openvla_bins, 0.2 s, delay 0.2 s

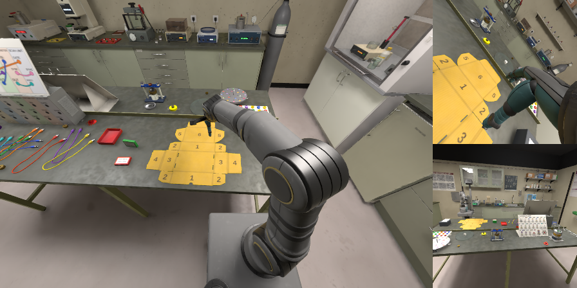R -36 -84 664, -1 60 80, -16 -79 59, 81, tips 13 -15 101, 18 94 102, 4 94 103. Base. Head 0 50. Camera 688, 0 -64 -77

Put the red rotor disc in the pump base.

128 128 128 128 128 128 254 128 128 128 128 128 128 128 128 128 133 173 127 128 128
